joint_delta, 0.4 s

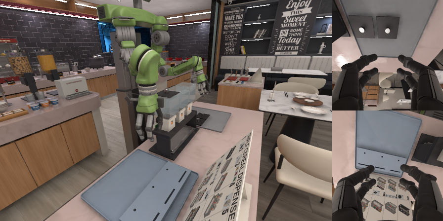R joints 40 45 30 26 136 125 -8, 542 -582 270, 0 0 -100, -24 97 0, 58, tips 19 -37 146, 18 37 147, -18 37 146, -18 -37 147. L joints -5 -31 64 80 34 -110 -49, 507 167 216, 38 0 -92, 0 100 0, 46, tips 18 31 146, 18 -31 147, -18 -30 146, -18 31 147. Torso joints 802. Base. Camera 851 -953 559, -50 77 -39, 85 53 -3

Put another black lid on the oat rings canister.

R500500500500500500500501t500500500i500501500m500500500r500500500 L498535369455409695420499i500500500r500500499 B500500500
